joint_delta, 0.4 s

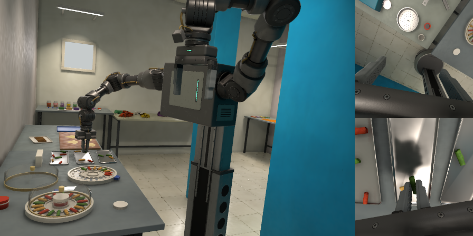R joints 66 82 -100 95 -56 -7 15, 334 -600 60, 0 0 -100, -100 5 0, 11. L joints 148 39 -139 97 -81 40 132, 488 403 486, 0 0 -100, 0 -100 0, 110. Torso joints 852. Base. Camera 1010 930 509, -67 -73 -13, -75 66 9

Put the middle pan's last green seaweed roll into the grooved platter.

R554400472560457451533499 L500499500499500501499500
